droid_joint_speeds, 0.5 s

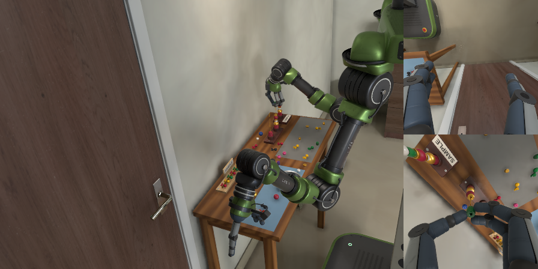R joints 1 20 107 -18 -91 -156, 603 -259 971, 0 1 -100, -86 51 1, 6, tips 0 -14 129, 12 13 131, -12 7 129. L joints 60 22 118 -14 -102 -165, 303 660 1036, 0 0 -100, 13 99 0, 126, tips 0 75 145, 12 -74 147, -12 -74 147. Torso joints 615. Base. Camera -116 1335 1880, 52 -68 -51, -83 -53 -15

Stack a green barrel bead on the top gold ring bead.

[0.00, -0.08, -0.09, 0.00, 0.16, 0.05, 0.97, 0.000, 0.003, -0.001, 0.000, 0.002, 0.002, 0.000, 0.000, 0.000, 0.00, 0.00, 0.00, 0.00, 0.00, 0.00, 0.00, 0.000, 0.000, 0.000, 0.000, 0.000, 0.000, 0.000, 0.000, 0.000, 0.000, 0.000, 0.000, 0.000]
